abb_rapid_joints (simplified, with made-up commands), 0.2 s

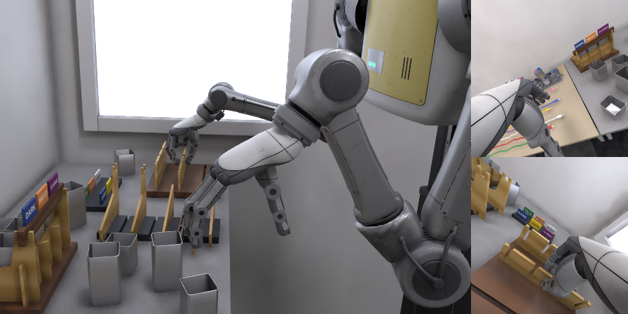R joints -13 30 26 104 39 -64 -8, 412 -631 79, 4 0 -100, 98 -19 4, 15, tips 16 35 134, 25 66 136, 7 66 136, -11 44 67. L joints 7 -2 -17 144 -12 -115 11, 444 199 261, 0 0 -100, -100 0 0, 104, tips 9 10 133, 25 -112 135, 6 -113 135, -11 -113 131. Torso joints 813. Base. Camera 599 777 560, -23 -92 -31, -97 23 4
T_ROB_R: MoveAbsJ [-13.3,29.9,26.1,103.8,39.5,-63.7,-8.3], v10, fine, tool0;
T_ROB_R: g_MoveTo 15.5;
T_ROB_R: Set_thumb [15.9,34.7,134.3];
T_ROB_R: Set_index [25.3,66.4,135.8];
T_ROB_R: Set_middle [7.0,66.3,135.8];
T_ROB_R: Set_ring [-10.8,43.7,67.1];
T_ROB_L: MoveAbsJ [7.3,-1.7,-16.9,143.9,-12.1,-115.1,10.6], v10, fine, tool0;
T_ROB_L: g_MoveTo 103.7;
T_ROB_L: Set_thumb [8.8,10.0,133.1];
T_ROB_L: Set_index [24.9,-112.4,134.9];
T_ROB_L: Set_middle [6.5,-112.6,135.3];
T_ROB_L: Set_ring [-11.4,-113.2,131.3];
Set_torso [812.8];
Set_base [0.0,0.0,0.0];

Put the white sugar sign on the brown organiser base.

T_ROB_R: MoveAbsJ [-13.5,30.4,26.5,105.0,39.6,-64.8,-7.5], v50, fine, tool0;
T_ROB_R: g_MoveTo 15.9;
T_ROB_R: Set_thumb [15.7,34.3,134.4];
T_ROB_R: Set_index [25.3,66.5,135.8];
T_ROB_R: Set_middle [7.0,66.5,135.8];
T_ROB_R: Set_ring [-10.8,43.6,70.8];
Set_base [0.0,-0.1,0.0];
